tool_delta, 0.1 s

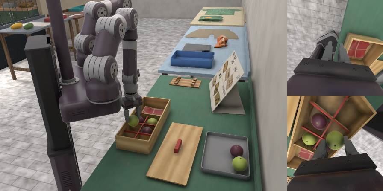R -86 698 1113, 0 100 0, -88 0 -47, 53. L -101 669 1415, 0 100 0, 95 0 -32, 22. Base. Camera 809, -2 46 89, 100 4 0

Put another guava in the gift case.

R501500528500500500499 L500500500 B500500500
